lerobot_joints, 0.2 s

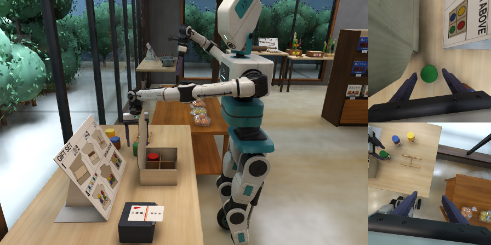R joints 133 71 -98 116 -70 106 -133, 374 -330 371, 17 0 -99, 0 -100 0, 82. L joints 81 -8 -96 25 85 -85 131, 604 74 65, -2 14 -99, 99 14 0, 84. Torso joints 401. Base. Camera 446 1372 703, -6 -93 -37, -100 6 1
{"right_j1.pos": 132.5, "right_j2.pos": 71.3, "right_j3.pos": -98.1, "right_j4.pos": 116.4, "right_j5.pos": -70.1, "right_j6.pos": 105.5, "right_j7.pos": -132.9, "right_grip.pos": 64, "left_j1.pos": 80.8, "left_j2.pos": -7.6, "left_j3.pos": -96.1, "left_j4.pos": 24.7, "left_j5.pos": 84.6, "left_j6.pos": -85.2, "left_j7.pos": 131.3, "left_grip.pos": 65, "t1.pos": 401.3, "forward.pos": 0.0, "left.pos": 0.0, "turn_left.pos": 0.0}

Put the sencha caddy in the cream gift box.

{"right_j1.pos": 132.5, "right_j2.pos": 71.3, "right_j3.pos": -98.1, "right_j4.pos": 116.5, "right_j5.pos": -70.1, "right_j6.pos": 105.5, "right_j7.pos": -132.9, "right_grip.pos": 64, "left_j1.pos": 79.4, "left_j2.pos": -8.6, "left_j3.pos": -96.0, "left_j4.pos": 22.0, "left_j5.pos": 84.0, "left_j6.pos": -83.9, "left_j7.pos": 130.0, "left_grip.pos": 38, "t1.pos": 401.3, "forward.pos": 0.0, "left.pos": 0.0, "turn_left.pos": 0.0}
